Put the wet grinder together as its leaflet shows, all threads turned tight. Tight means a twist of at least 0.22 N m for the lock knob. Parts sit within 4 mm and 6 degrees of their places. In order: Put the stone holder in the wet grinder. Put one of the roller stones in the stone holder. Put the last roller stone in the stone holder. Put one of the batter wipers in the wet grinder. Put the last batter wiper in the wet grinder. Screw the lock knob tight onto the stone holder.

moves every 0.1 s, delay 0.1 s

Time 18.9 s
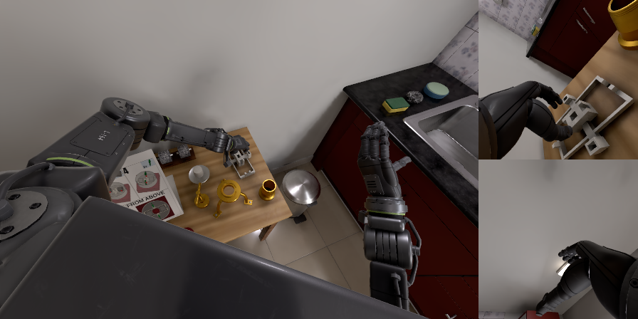C559 R579585308565482574426463557081t513490603i518589604m503590605r489590602l476588586e562621191 L498678364489597521411500455042t513487604i520433605m505433605r492466556l482467550e434583320 E519559

R506508492497503505500
R506507492498503505500
R506507492497503505500
R507508493497503504500
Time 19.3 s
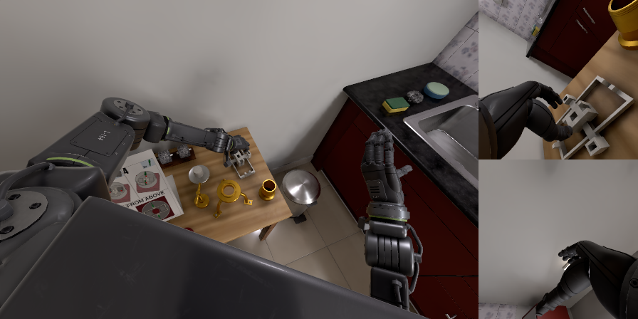C559 R581589306569489572430461561081t513490603i518589604m503590605r489590602l476588586e559620188 L498678364489597521411500455042t513487604i520433605m505433605r492466556l482467550e434583319 E519559

R506507493498502504500
R504505495499502503500
hold
R501501498
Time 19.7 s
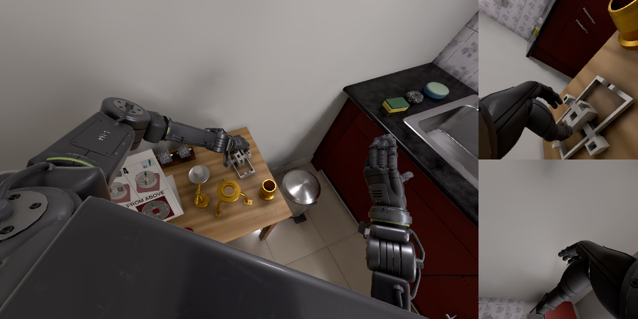C559 R583591304571494570434460563081t513490603i518589604m503590605r489590602l476588586e558619186 L498678364489597521411500455042t513487604i520433605m505433605r492466556l482467550e434583320 E519559

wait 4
R500499498
hold
hold
L500507498
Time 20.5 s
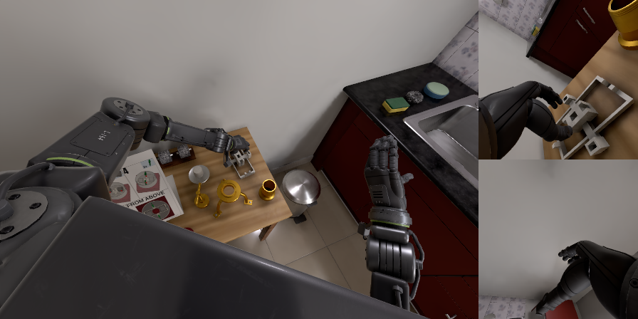C559 R584591304572494570435459564081t513490603i518589604m503590605r489590602l476588586e557619186 L498678364489597521411500455042t513487604i520433605m505433605r492466556l482467550e434583320 E519559

L501514498
L501522498
L501524499
L501521498
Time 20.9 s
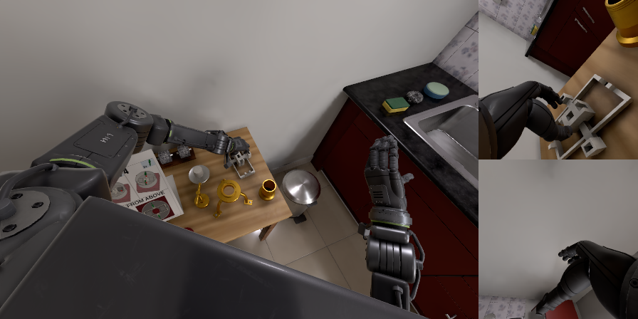C559 R584591304572494570435459564081t513490603i518589604m503590605r489590602l476588586e557619186 L498681364489597521411500455042t513487604i520433605m505433605r492466556l482467550e436586319 E519559

L500516499
L500509499
hold
L500501499
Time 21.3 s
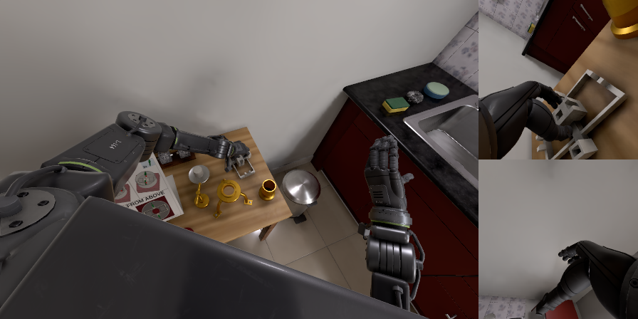C559 R584591304572494570435459564081t513490603i518589604m503590605r489590602l476588586e557619186 L498687364489597521411500455042t513487604i520433605m505433605r492466556l482467550e439591316 E519559

hold
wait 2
Lt500495500i500505500m500504500
hold
Li500505500m500504500
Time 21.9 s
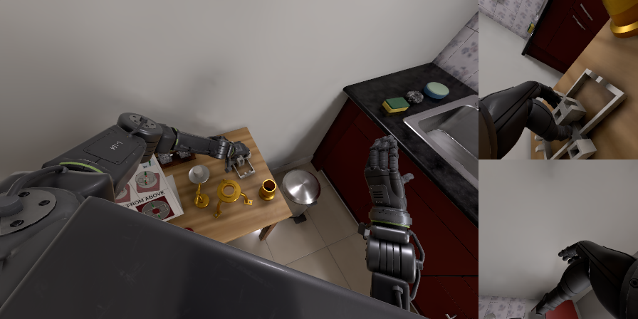C559 R584591304572494570435459564081t513490603i518589604m503590605r489590602l476588586e557619186 L498688364489597521411500455040t513487604i520434605m505434605r492466556l482467550e439591316 E519559

Lt500496500i500505500m500504500
Lt500496500i500504500m500504500
Li500504500m500504500
Lt500496500i500504500m500504500
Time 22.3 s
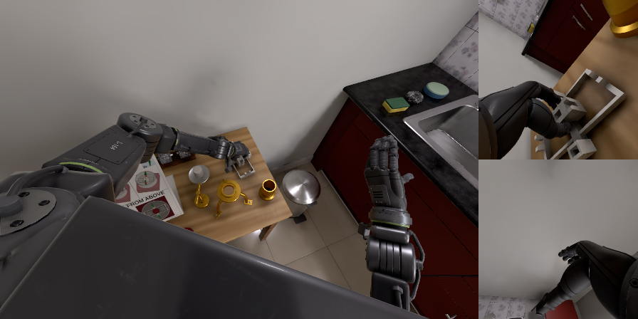C559 R584591304572494570435459564081t513490603i518589604m503590605r489590602l476588586e557619186 L498688364489597521411500455029t513481604i520441605m505440605r492466556l482467550e439591316 E519559

Lt500501500i500499500m500504500
Li500499500m500502500
Lt500492498i499504499m500502499r500500499l500500499
Lt501483496i499508498m500505498r500500497l501500498
Lt502478493i499511497m500509496
L499495499501499499500t502480494l501500498
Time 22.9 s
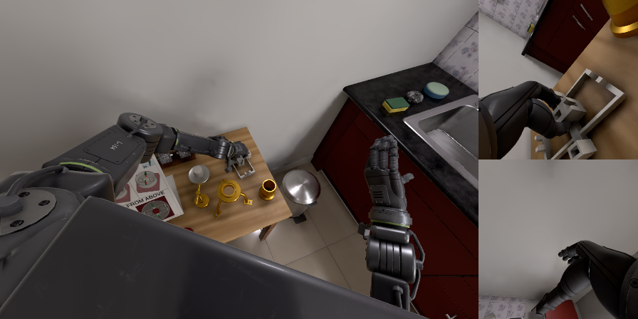C559 R584591304572494570435459564081t513490603i518589604m503590605r489590602l476588586e557619186 L498688364489597521411500455024t513479604i520443605m505443605r492466555l482467550e439591316 E519559

L499487498503498498500i499511497m499510496r500500498l501500498
L497476497506495497500r500500498
R499499498 L493462495511492495500r500500498l500500498e458501487
L485448494516488492500r500500498l500500498e446502479
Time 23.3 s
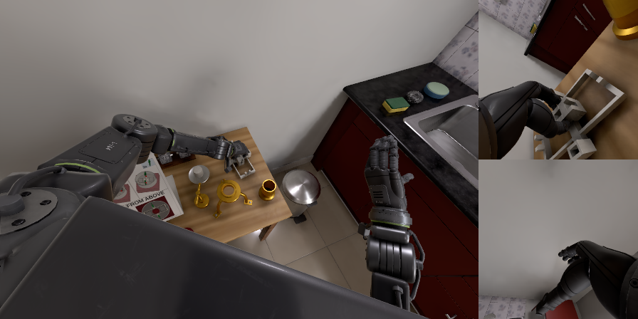C559 R584591303572494570435459564081t513490603i518589604m503590605r489590602l476588586e557619186 L498685363490597523412502453023t513479604i520443605m505443605r492466552l483467547e435591315 E519559

L475437493521485490500e438502470
L465430492524482489500m500509497r500500498l500500498e436498466
L456428491524481489500e439492465
L451430489521480490500e444484468
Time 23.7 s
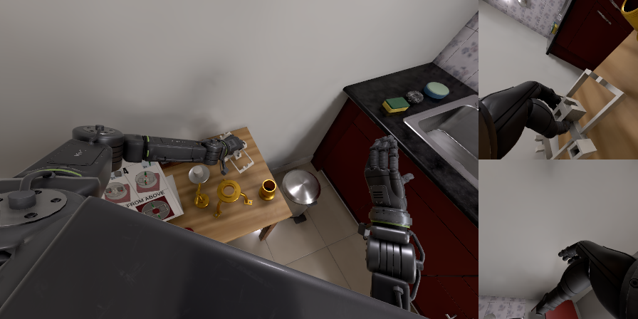C559 R584591303572494570435460564081t513490603i518589604m503590605r489590602l476588586e557619186 L492668362493591540421519442023t513479604i520443605m505443605r492466550l482467545e417592307 E519559

L447433488518480491500r500499498l500499499e449477471
L444437488513480494500e454469475
L441440488508480496500
L439442488501480498500
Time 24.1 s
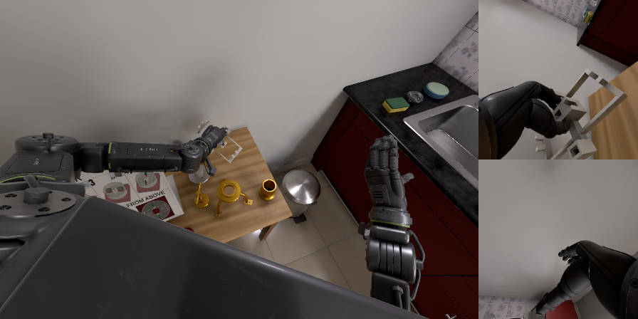C559 R584591304572494570435460564081t513490603i518589604m503590605r489590602l476588586e557619186 L476646359491582556437539433023t513479604i520443605m506443605r492466548l482466544e400585298 E519559

L437444487496480499500
L435447487489480500500r499499499l500499499
L433448488484480500500
L432451488479480500500
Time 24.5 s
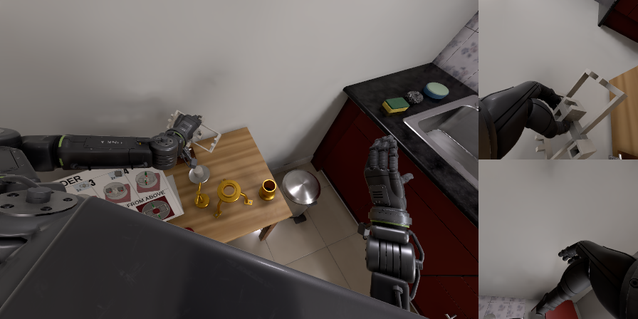C559 R584591304572494570435460564081t513490603i518589604m503590605r489590602l476588586e557619186 L456628355481583552454539420023t513479604i520443605m506443605r492465548l482466543e388570290 E519559

L431454488475480499500
L435460489475481497500
L442468490476483496500
L454478492481487495500
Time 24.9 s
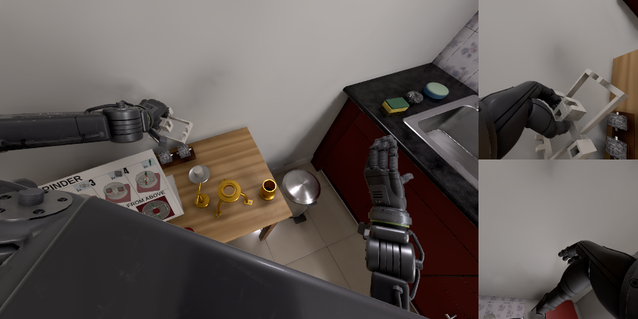C559 R584591304572494570435460564081t513490603i518589604m503590605r489590602l476588586e557619186 L434614351473593526473518406023t513479604i520443605m506443605r491465547l482465543e380550280 E519559

L468489494486491496500
L480496496491494497500
hold
hold
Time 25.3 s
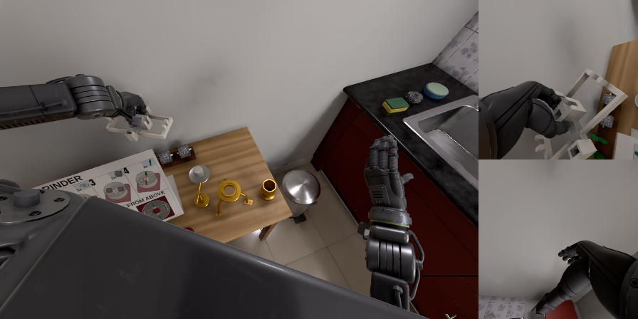C559 R584591304572494570435460564081t513490603i518589604m503590605r489590602l476588586e557619187 L421610349476597505485502401023t513479604i520443605m506443605r491465547l482465543e378542273 E519559

hold
hold
hold
B494503506
